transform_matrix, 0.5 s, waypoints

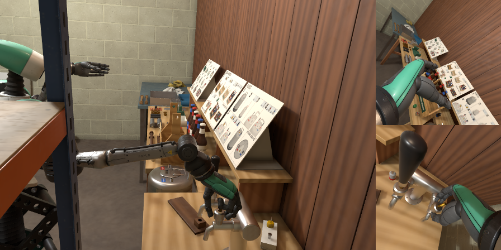R 382 -783 1012, -2 0 -100, 79 -61 -2, 32, tips 14 23 124, 24 70 126, 6 70 125, -10 40 63, -22 40 57. L 474 147 1277, 72 -69 -8, -69 -72 2, 96, tips 15 12 123, 21 -106 124, 4 -106 125, -13 -107 122, -28 -104 102. Base. Camera -160 -1253 1494, 62 72 -31, 77 -64 6
right matrix: 0.610 0.793 -0.017 0.382 0.793 -0.610 0.004 -0.783 -0.008 -0.016 -1.000 1.012; gripper: 0.032; thumb: 0.014 0.023 0.124; index: 0.024 0.070 0.126; middle: 0.006 0.070 0.125; ring: -0.010 0.040 0.063; little: -0.022 0.040 0.057
left matrix: 0.071 -0.694 0.716 0.474 -0.038 -0.719 -0.694 0.147 0.997 0.022 -0.078 1.277; gripper: 0.096; thumb: 0.015 0.012 0.123; index: 0.021 -0.106 0.124; middle: 0.004 -0.106 0.125; ring: -0.013 -0.107 0.122; little: -0.028 -0.104 0.102
base: 0.000 0.000 0.000

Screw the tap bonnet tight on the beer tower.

right matrix: 0.447 0.894 -0.008 0.382 0.894 -0.447 0.001 -0.784 -0.003 -0.007 -1.000 1.012; gripper: 0.010; thumb: 0.016 0.034 0.122; index: 0.023 0.062 0.124; middle: 0.006 0.064 0.124; ring: -0.010 0.041 0.064; little: -0.021 0.040 0.057
left matrix: 0.071 -0.694 0.716 0.474 -0.039 -0.719 -0.693 0.147 0.997 0.022 -0.078 1.277
